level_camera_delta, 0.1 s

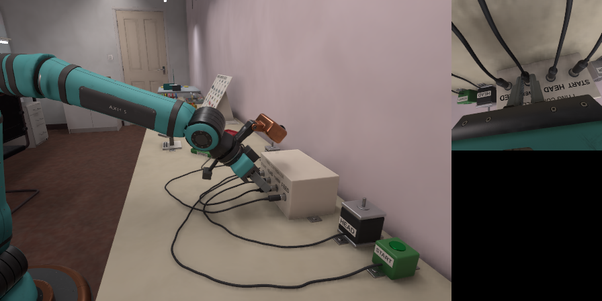R 99 309 626, 66 74 15, -22 0 98, 14. Camera 369, 0 32 95, 100 1 0

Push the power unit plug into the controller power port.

R514500503500501499486
